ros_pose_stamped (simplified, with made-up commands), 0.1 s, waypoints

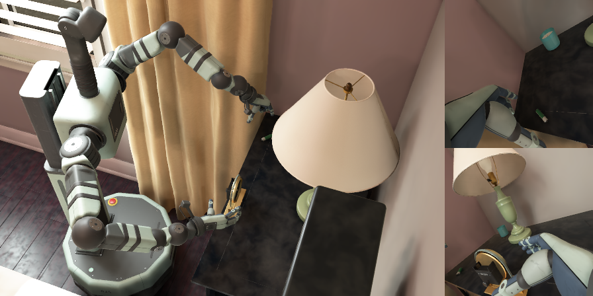R 531 -227 108, 21 94 -27, 98 -22 0, 81, tips 13 -10 103, 18 89 104, 3 90 105, -11 90 102. L 625 148 163, -1 -3 -100, -86 -51 3, 61, tips 13 11 103, 13 -89 104, 5 -37 63, -9 -33 56. Camera 642 -1175 1492, -8 65 -75, 99 12 -1
right_pose: {position: {x: 0.5314, y: -0.2267, z: 0.1084}, orientation: {x: -0.621, y: -0.499, z: -0.472, w: 0.377}}
right_gripper: {position: 0.0806}
right_thumb: {thumb_x: 0.0125, thumb_y: -0.0104, thumb_z: 0.1033}
right_index: {index_x: 0.0177, index_y: 0.0890, index_z: 0.1043}
right_middle: {middle_x: 0.0033, middle_y: 0.0896, middle_z: 0.1053}
right_ring: {ring_x: -0.0105, ring_y: 0.0899, ring_z: 0.1022}
left_pose: {position: {x: 0.6254, y: 0.1475, z: 0.1625}, orientation: {x: 0.870, y: -0.494, z: 0.003, w: 0.018}}
left_gripper: {position: 0.0607}
left_thumb: {thumb_x: 0.0127, thumb_y: 0.0106, thumb_z: 0.1032}
left_index: {index_x: 0.0127, index_y: -0.0888, index_z: 0.1038}
left_middle: {middle_x: 0.0050, middle_y: -0.0366, middle_z: 0.0626}
left_ring: {ring_x: -0.0088, ring_y: -0.0333, ring_z: 0.0559}

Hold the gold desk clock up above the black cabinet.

right_pose: {position: {x: 0.5313, y: -0.2246, z: 0.1074}, orientation: {x: -0.623, y: -0.500, z: -0.472, w: 0.373}}
left_pose: {position: {x: 0.6430, y: 0.1718, z: 0.0893}, orientation: {x: 0.875, y: -0.462, z: -0.130, w: -0.058}}
left_gripper: {position: 0.0615}
left_thumb: {thumb_x: 0.0126, thumb_y: 0.0103, thumb_z: 0.1033}
left_index: {index_x: 0.0131, index_y: -0.0890, index_z: 0.1042}
left_middle: {middle_x: 0.0048, middle_y: -0.0364, middle_z: 0.0629}
left_ring: {ring_x: -0.0082, ring_y: -0.0337, ring_z: 0.0560}
